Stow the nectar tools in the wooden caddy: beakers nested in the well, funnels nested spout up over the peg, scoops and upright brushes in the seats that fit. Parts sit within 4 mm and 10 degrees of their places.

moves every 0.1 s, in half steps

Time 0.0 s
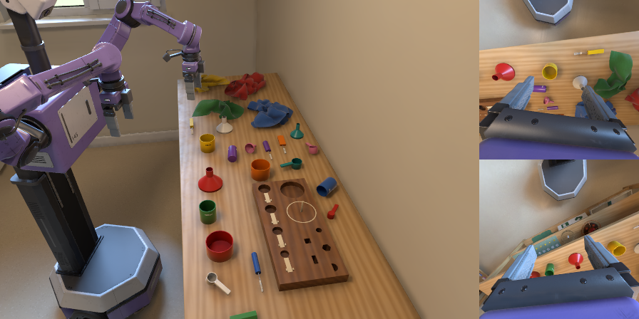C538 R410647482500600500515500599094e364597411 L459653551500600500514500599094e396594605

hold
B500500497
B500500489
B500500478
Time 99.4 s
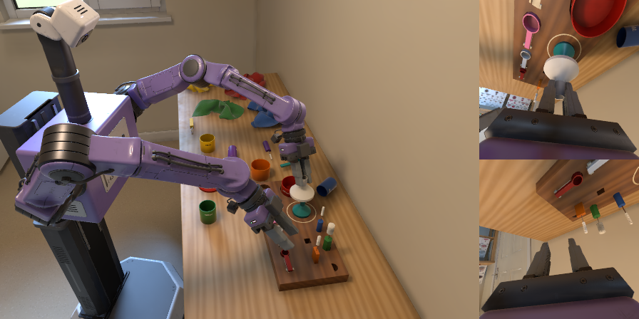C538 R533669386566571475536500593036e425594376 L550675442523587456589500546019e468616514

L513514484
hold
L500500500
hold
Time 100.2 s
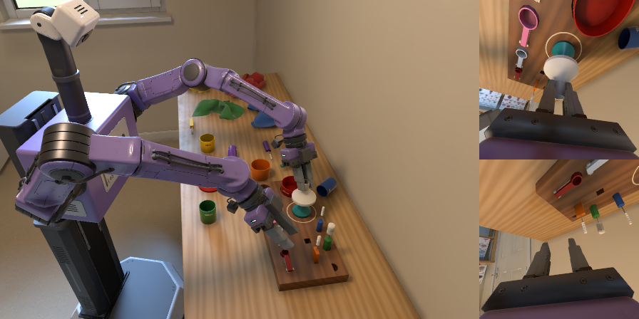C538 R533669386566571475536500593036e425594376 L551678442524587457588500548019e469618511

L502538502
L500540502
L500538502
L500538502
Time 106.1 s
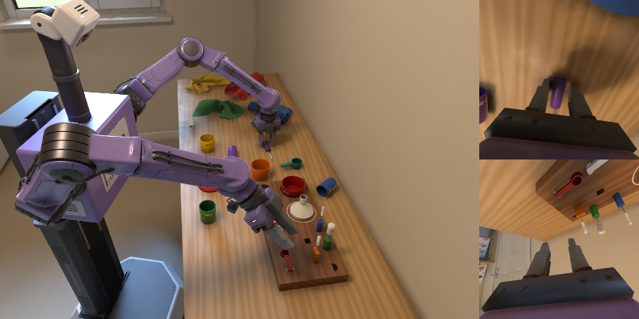C538 R533669386566571474536500593036e425594376 L530712547499600500599501514038e457617561

hold
hold
hold
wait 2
L500478500
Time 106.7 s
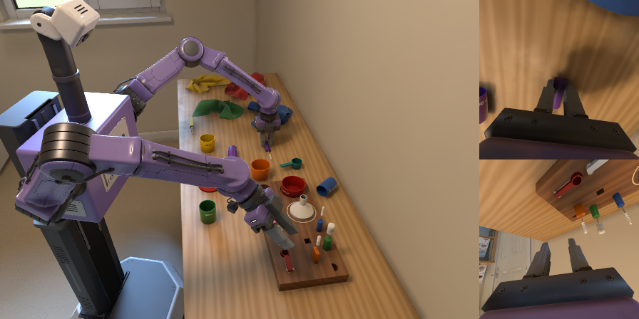C538 R533669386566571474536500593036e425594376 L530712547499600500599501514022e458617561

L500452500
L500420500
L498404500e473468506
L498398500
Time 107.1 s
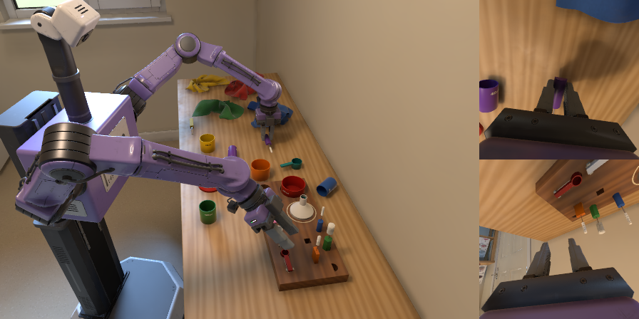C538 R533669386566571474536500593036e425594376 L530702547500600500599500514022e454613561

L500404500
L500418500
L500438500
L500462500
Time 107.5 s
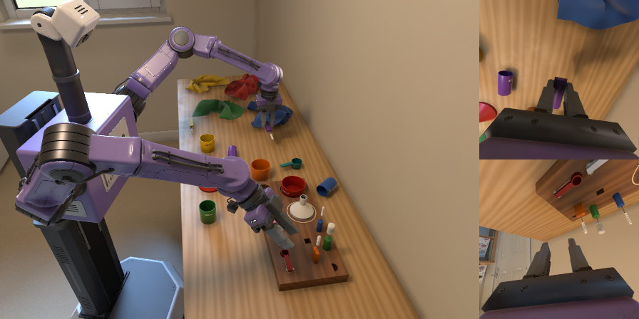C538 R533669386566571474536500593036e425594376 L530687547500600500599500514022e451608561

L500482500
hold
hold
hold
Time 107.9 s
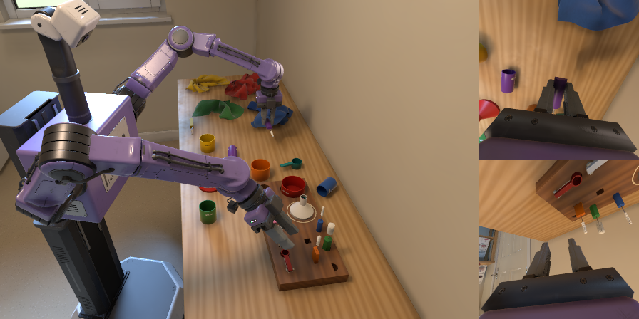C538 R533669386566571474536500593036e425594376 L530685547499600500599501514022e450608561

B500500503
B500500512
B500500527
L499500504 B500500542
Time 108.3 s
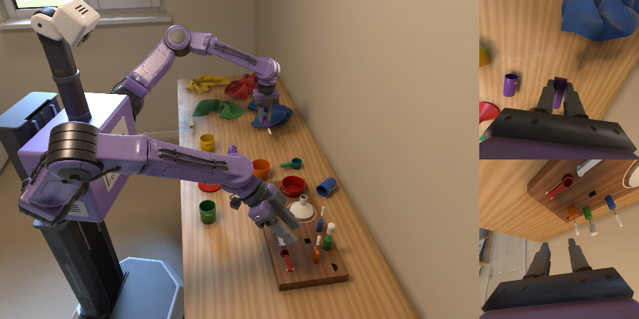C538 R536669393567571478532500595036e428594377 L526685553499600501598501518022e447608563

R501498506 L497502506 B500500554
B500500564
L497500504 B500500572
R500500502 B500500578
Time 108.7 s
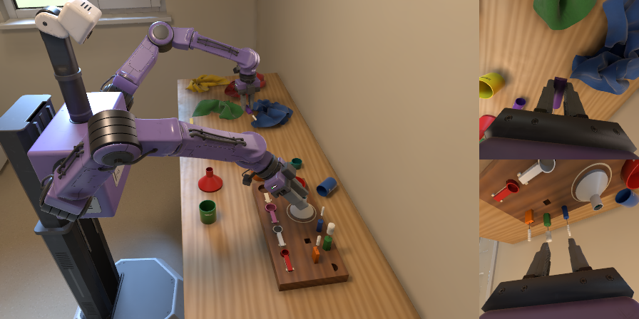C538 R547669424570571490514500599036e442594387 L507685580499600500593501536022e429608574

L498498502 B500500581
B500500582
R500498502 B500500580
B500500574
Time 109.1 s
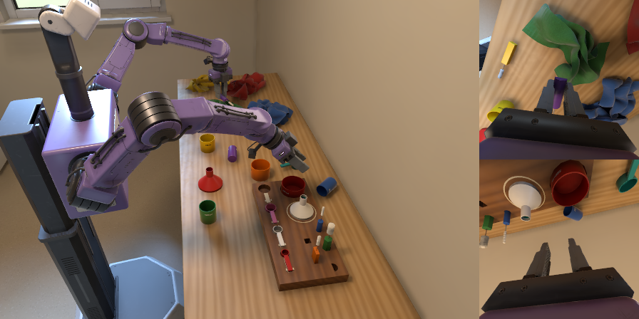C538 R552669464570571506492500600036e458594404 L477685606499600500583501556022e403608583

B500500566
R501500496 B500500556
B500500545
R501500496 L502500498 B500500531
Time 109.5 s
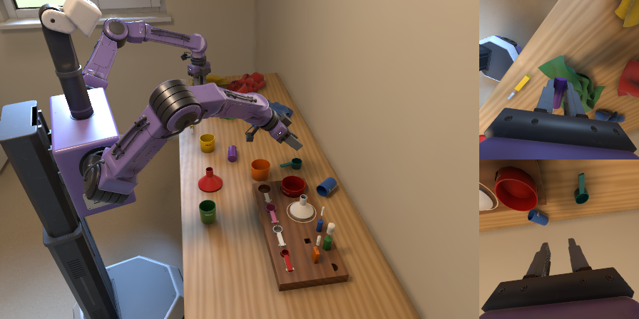C538 R550669490569571516477500597036e466594419 L455685620500600500574501568022e383608586

R501500496 L505500497 B500500517
R501500494
L505498497
hold
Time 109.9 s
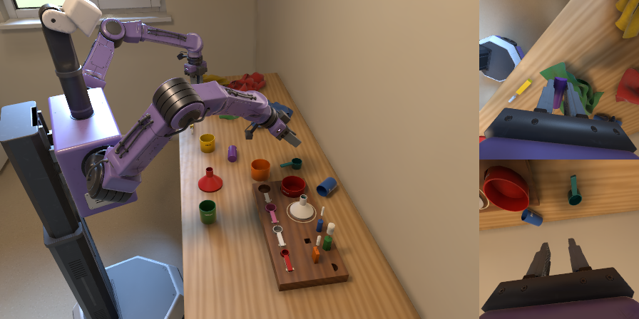C538 R549669493568571518475500597036e468594421 L453685621499600500572501569022e380608586

hold
hold
L501498496
L512492474493504495500
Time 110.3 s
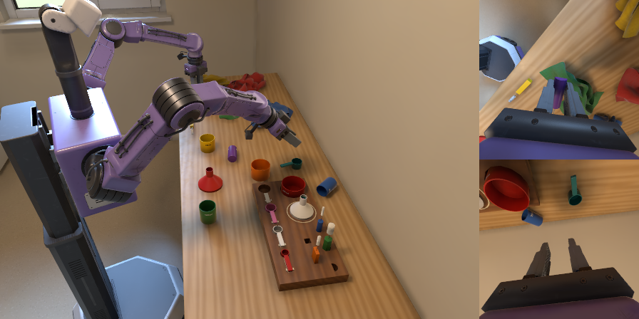C538 R549669493568571518475500597036e468594421 L453685621499600500572501569022e380608586

L525484445485510490500
L540476415476516484500
L549470395471520481500
L554466381467520478500
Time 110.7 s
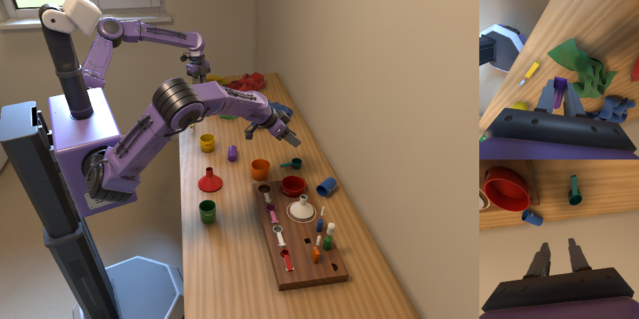C538 R549669492568571518475500597036e468594421 L460681607507599487579502562022e379607586

R496498501 L557466375465522476500
R479484507503498509500 L557466373465522476500
R455466513507496517491 L557466373465522476500
R427446523514492529500 L555468373465522476500e511518510
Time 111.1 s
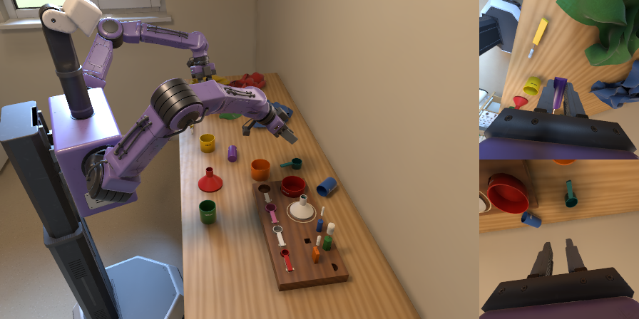C538 R545666494564574520474496597027e467594419 L469676586517593466586502551022e379608586

R406434527517490535500 L555468373465522476500e515522510
R394426531518490539500 L555470373465522476500
R389422535518490541500 L555472373463522476500
R387424536518488541500 L555474373463522476500
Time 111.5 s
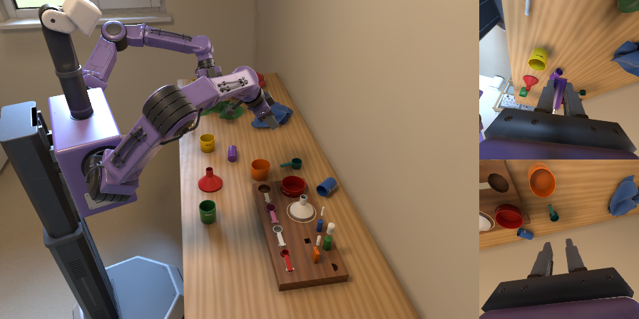C538 R528654499546583531471480594027e465593409 L479671565523581446592499539022e383611587

R387424536519488544500 L555476375463522476500
R387428534519488544500 L555476375463522476500
R387428532519488544500 L554476377465522476500
R391432533518488541500 L552478381465520476500
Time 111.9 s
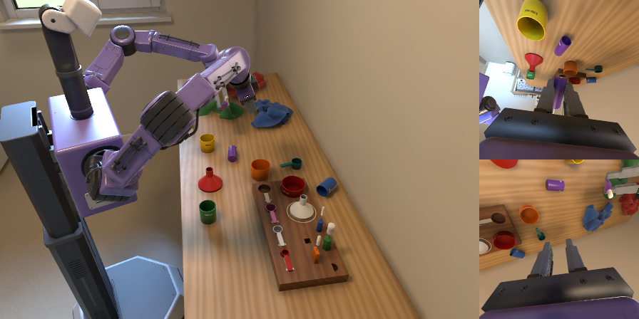C538 R509642505522587543472463589027e465593404 L488667544525565428596493527022e390616587

R398438530516490539500e500502490 L548480388469518479500
R415448527515492533500e499500496 L539486407473516481500
R434460520512494526500 L530488428478512484500
R460474512 L519494457485508490500
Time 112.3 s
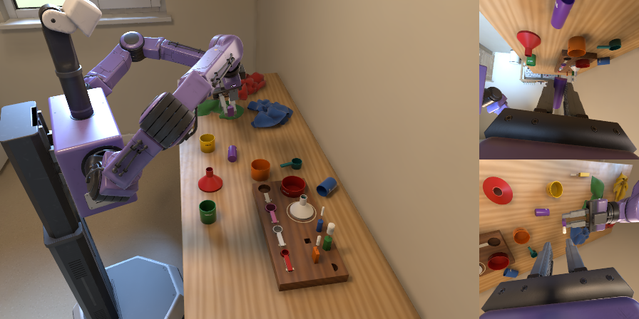C538 R495633509505586551476452584027e465594402 L494664528524551417597487520022e399621586

hold
R493496503
hold
hold
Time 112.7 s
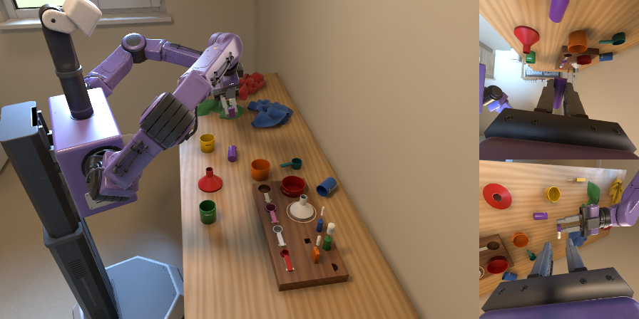C538 R494632509503586551476451584027e465594402 L495664527524549416597486519022e400622586

R499514508502500500500
R501530516504500501500
R501550529
R502560535
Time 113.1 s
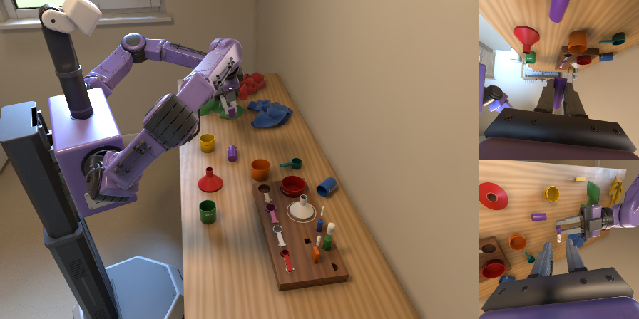C538 R494637512503585553477449583027e466595403 L495664527524549416597486519022e400622586

R502566541
R502568541
R501568543
R502566541e516510539
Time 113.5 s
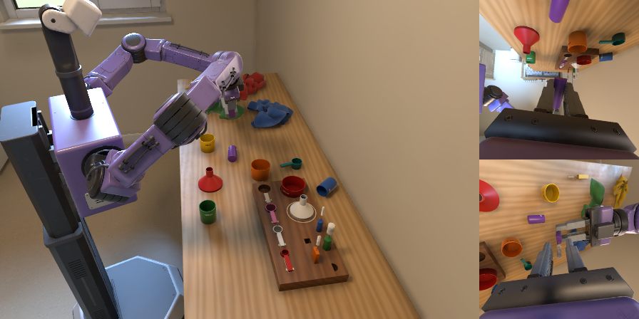C538 R494649520502585553476449583027e470597409 L495664527524549416597486519022e400622586

R502556535e512508536
R501546529
R501534520
R501526516
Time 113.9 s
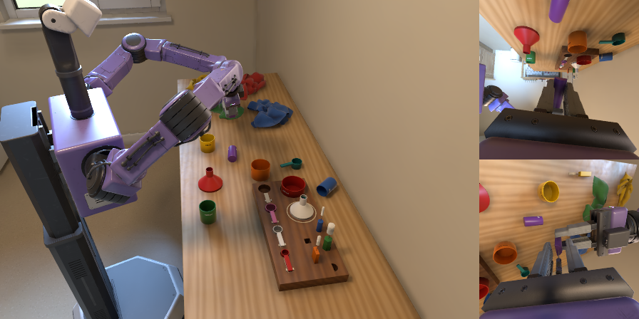C538 R494657524503585553477449583027e472598415 L495664527524549416597486519022e400622586

R500516510
hold
R500502502
hold
R500500500500500500472
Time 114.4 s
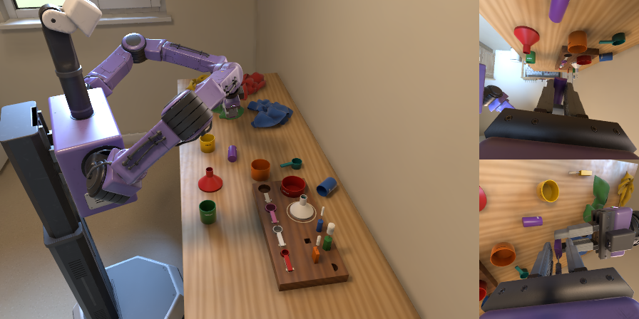C538 R494658525503585553476449583027e473599416 L495664527524549416597486519022e400622586

hold
hold
hold
hold
hold
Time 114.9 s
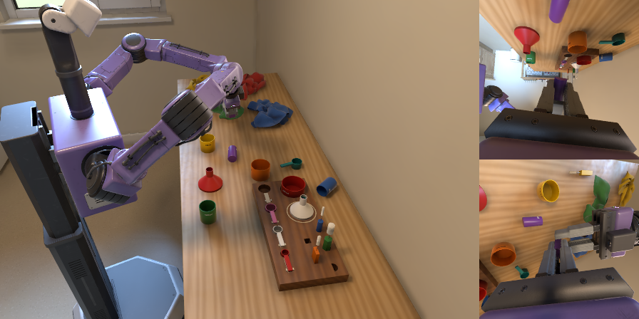C538 R495658525503585552476450583010e473599416 L495664527523549416597486519022e400622586

L500500498500500500515
hold
hold
hold
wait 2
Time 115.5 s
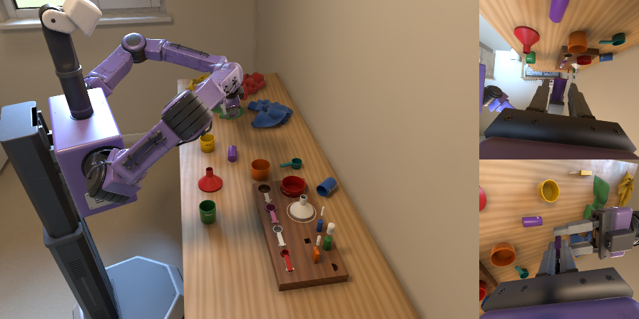C538 R495658526503585553477449583010e473599416 L495664527523549416597486519037e400622586

L495490515
L491482531
L486472546
R501500496500502500500 L486470550
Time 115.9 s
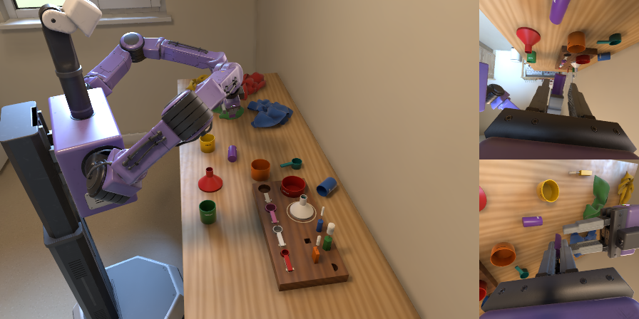C538 R495658526503585553477449583010e473599416 L494661532524549416597486519037e398622587

R514498474497508504500 L486472546
R531496446495518505500 L487478544500498502500
R549494413492530509500e485490443 L485488554503484509500
R560494390490538511500e479490432 L482498572505470517500
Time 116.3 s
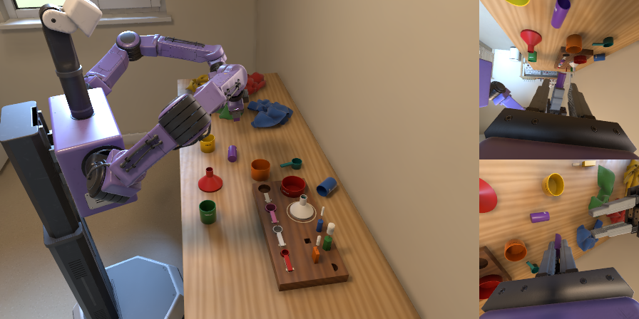C538 R500658516505586550488451586010e472599411 L491658541526550418596488523037e394621588

R566492377490542513500e477490429 L474506601510450528500
R569492373488544514500e477496431 L466512624511438534500
R569494373488544514500e478498436 L463516642512430538500
R571496372488544514500e477500442 L460520648512426540500
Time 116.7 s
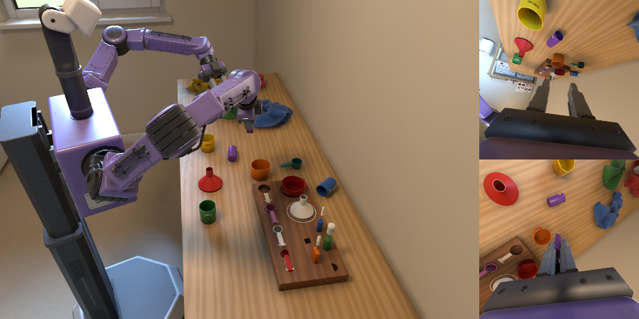C538 R511657495510590543514456589010e468598399 L486660561542562433583504555037e381617591

R571496372488544512500 L460522649511426542500
R572498370488544512500 L458526649513426543500
R570498369486544512500 L455530651513426543500
R570500369486544514500 L455532651513426543500
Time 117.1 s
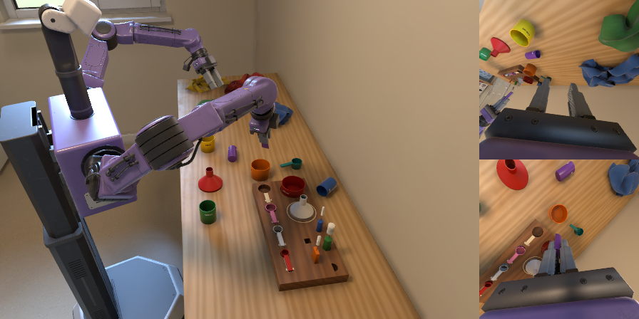C538 R523656473513593534539463585010e465599389 L479664586549576458550516585037e372611590

R571502372488546514500e485502477 L454534647514428541500
R569504371488546514500 L455534639514432539500
R569504371488546512500 L461530617513442534500
R570506369486544512500 L469522592510454526500
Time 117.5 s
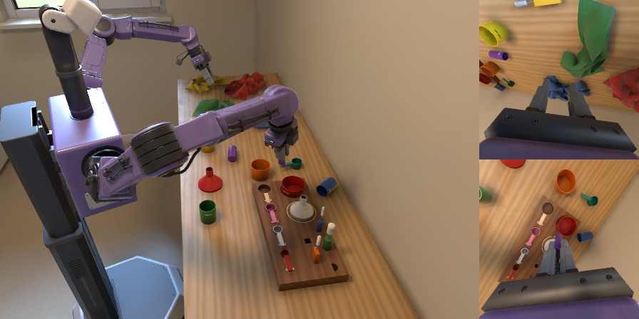C538 R535657452513596525562473573010e463600385 L471670609543588481511516598037e372605586

R570508369486544512500 L483512556506472515500
R570510369488544514500e511504508
R567510371488544512500 L499502508502496502500
R567512371488544512500 L500500500
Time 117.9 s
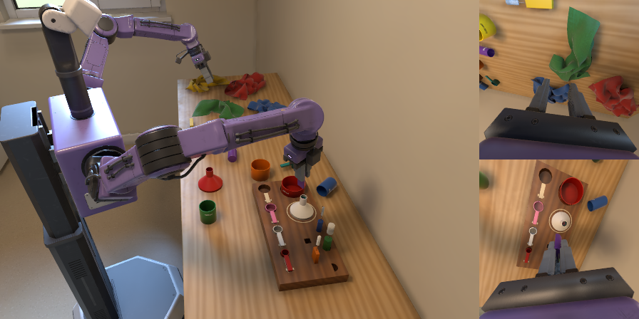C538 R546659430510598516581483557010e464601385 L470671614540591486501515599037e374604584

R567514371486544512500
R567516371488544512500
R567528375488544512500
R562542382488540512500 L500500500
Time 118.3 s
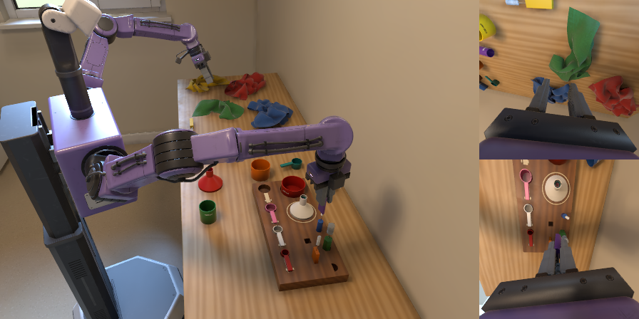C538 R557662409505600507593492535010e471605389 L470671614540591486501515599037e374603584

R553572399488534510500
R544596418491528507500
R533614436493522505500
R526616450495518503500
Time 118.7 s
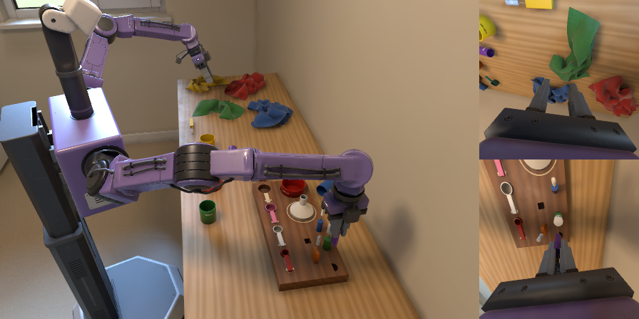C538 R564678395501600502598499520010e479616392 L470671614540591486501515599037e374603584

R518602464496512501500e529550507
R514582476498508500500
R508548489498504500500
R503522496
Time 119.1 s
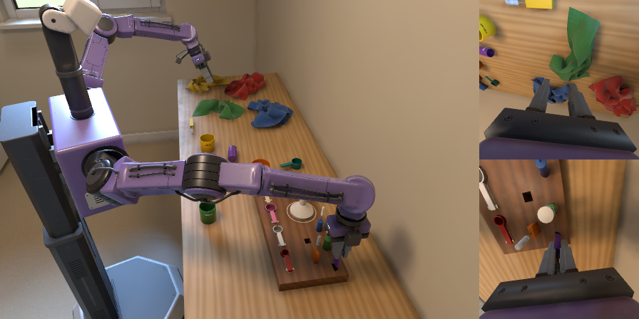C538 R567691391500600500599500515010e483624393 L470671614540591486501515599037e374603584

hold
hold
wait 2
R498506500
R498512500498500498500
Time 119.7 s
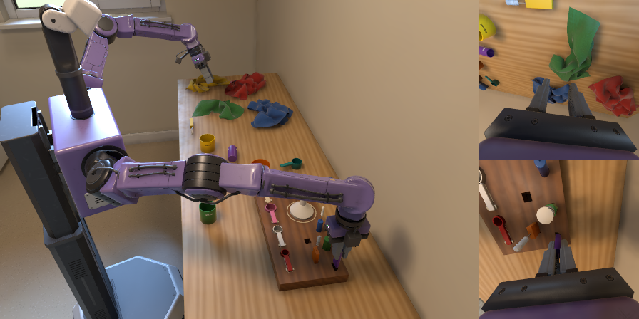C538 R566691391500600500599500515010e483624393 L470671614540591486501515599037e374603584

R496516499
R498518500
R498522500
R500526500
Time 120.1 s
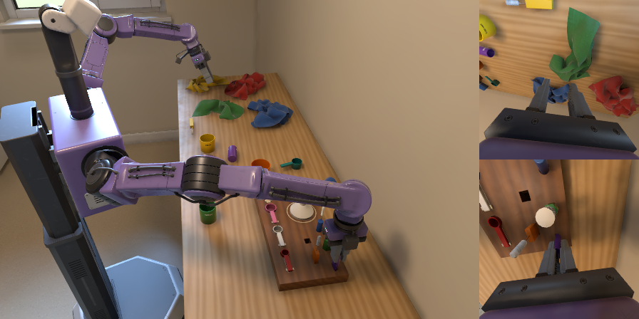C538 R566695391501600500599499515010e483624392 L470671614540591486501515599037e374603584

R500528500
R500526500
R500522500
R500516500
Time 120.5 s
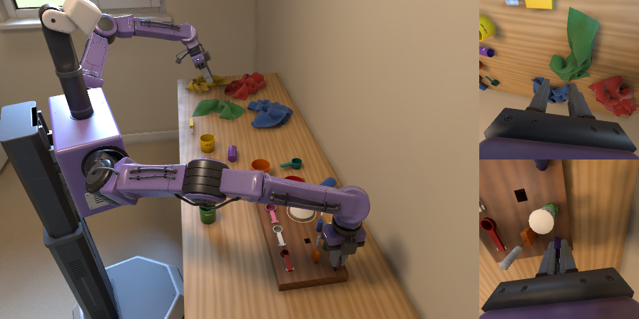C538 R566699391501600500599499515010e483626391 L470671614540591486501515599037e374603584

hold
hold
hold
R500498500500500500514
hold
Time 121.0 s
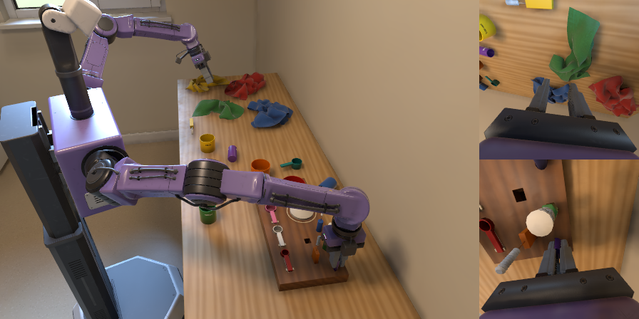C538 R566700391501600500599499515022e484626391 L470671614540591486501515599037e374603584

hold
hold
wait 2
R500468500
R500430500
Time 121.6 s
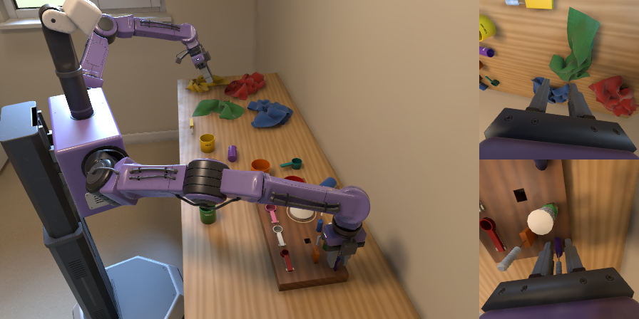C538 R566698391501600500599499515024e484626392 L470671614540591486501515599037e374603584

R500386502
R492366511
R473376542504500501500
R451404579510500502500e457424493
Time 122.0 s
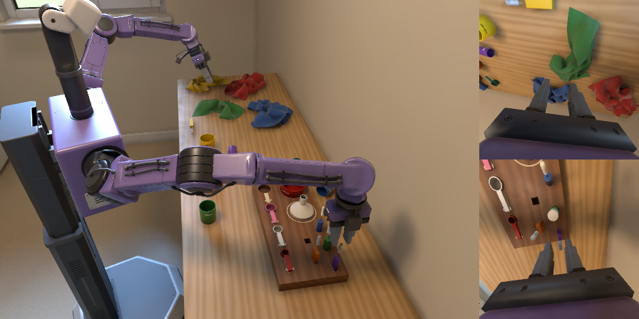C538 R564677395501600501599498515024e481618392 L470671614540591486501515599037e374603584

R429442612514500504500
R421470623514500504500
R440488594510500504500e469478469
R467496551e488514462
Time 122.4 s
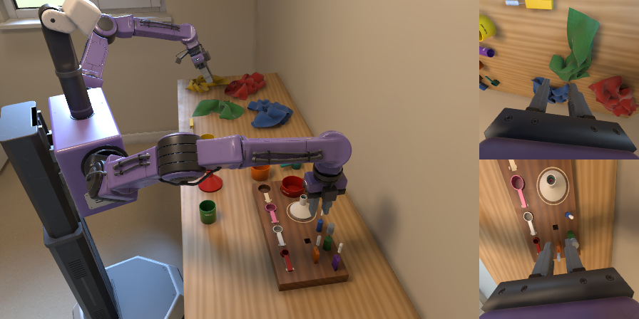C538 R553671413500600507599499515024e472608389 L469671614540591486501515599037e374603584

Re505540458
Re508548461
Re510548465
Re511550469
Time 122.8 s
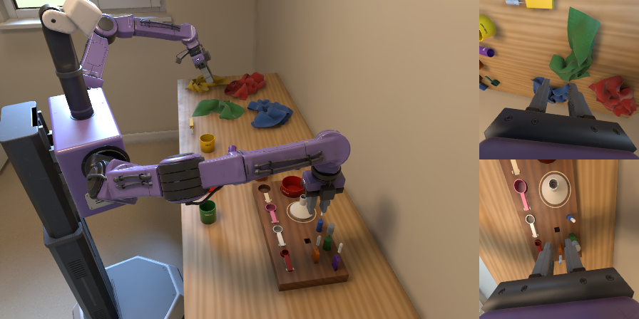C538 R553671413500600508599499515024e473615382 L470671613540591486501515599037e374604584

Re510548475
Re509546479
R495502507502500500505e505540481
R473502544506500501500
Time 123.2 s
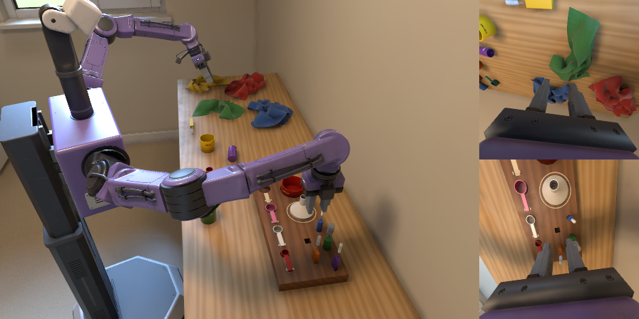C538 R552671414500600508599499515029e475622378 L470671614540591486501515599037e374604584

R445502590512500502500
R423502627514500502500
R415502640516500503500
R412504642516500503500
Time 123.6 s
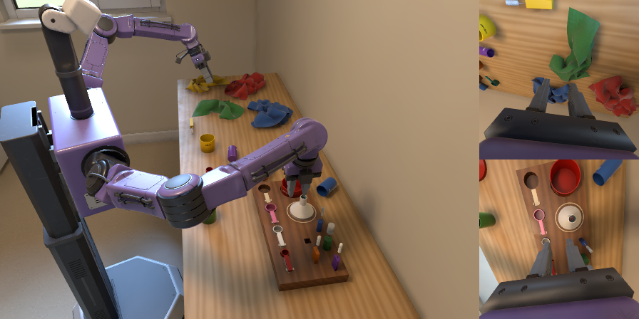C538 R540672434499599516599499514029e474624375 L470671614540591486501515599037e374603584

R413506640518500503500
R412508642518500503500
R412508642520500503500
R412510642517498505500
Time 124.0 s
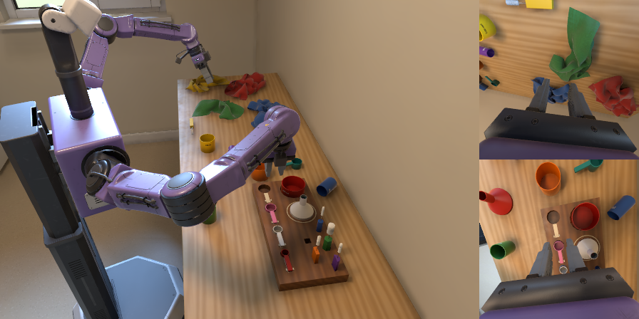C538 R526673457498597525599498514029e475625377 L470671614540591486501515599037e374603584

R412510642517498505500
R412512642517500505500
R412514642520500503500
R410516642520500503500
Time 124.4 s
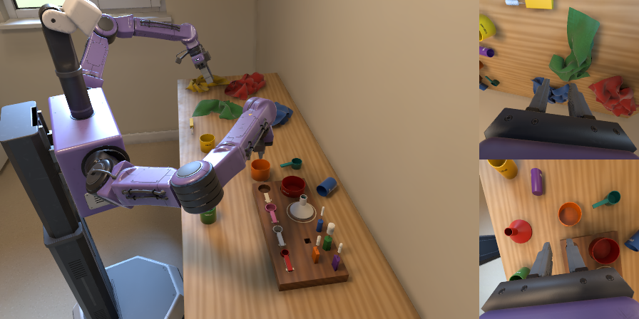C538 R512675481496594534599499515029e479623385 L470671614540591486501515599037e374603584

R410516642518500503500
R410518642518500503500
R412518642518500503500
R413520640520500503500
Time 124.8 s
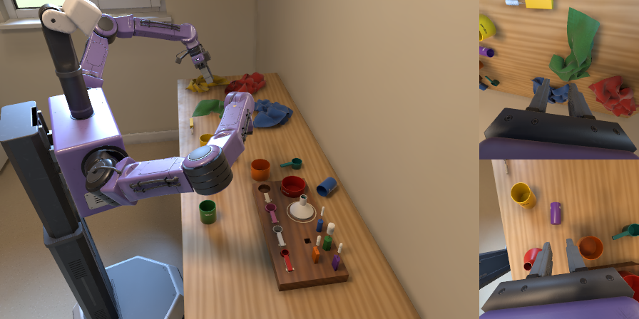C538 R497678505495590542599499515029e484622397 L470671614540591486501515599037e374603584

R415520640520500503500
R415522640518500503500
R415524640518500503500
R413526640518500503500
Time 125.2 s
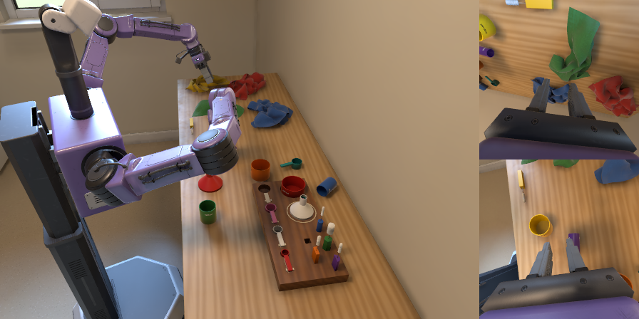C538 R483681528493586551599499514029e487623414 L470671614540591486501514599037e374603584

R413528640518500503500
R413530638518500503500
R415534638518500503500
R415540636518500503500
